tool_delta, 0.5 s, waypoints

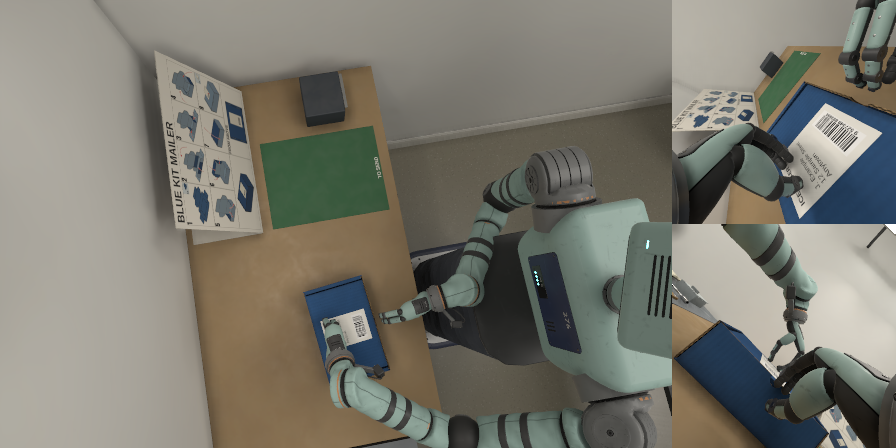R 153 1138 -57, -64 74 -19, -71 -67 -21, 16, tips 13 25 105, 18 53 105, 3 54 105. L 11 1121 -98, -11 99 -3, 29 0 -96, 19, tips 13 -24 105, 18 -55 105, 4 -56 105. Base. Camera 1209, 2 99 16, 100 -2 0

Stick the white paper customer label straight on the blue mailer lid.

R500489526500500500500t500500500i500500500m500500500 L500500505500500500505t500503501i501494501m500500500 B500500500
